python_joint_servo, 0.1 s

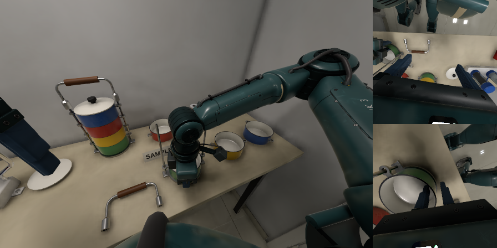R joints 108 25 -106 126 99 -75 14, 311 -55 33, 0 0 -100, -99 12 0, 28. L joints 149 56 -99 127 -39 102 -106, 241 198 263, 0 0 -100, 0 100 0, 110. Torso joints 258. Base. Camera 114 -17 399, 78 -16 -61, -20 -98 0
right.servo_j([1.889, 0.444, -1.843, 2.195, 1.732, -1.303, 0.243])
right.gripper.move(0.028)
left.servo_j([2.603, 0.973, -1.727, 2.221, -0.682, 1.774, -1.845])
left.gripper.move(0.110)
torso.move(0.258)
base.move(0.000, 0.000, 0.000)

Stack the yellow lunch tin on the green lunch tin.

right.servo_j([1.931, 0.468, -1.793, 2.198, 1.802, -1.345, 0.221])
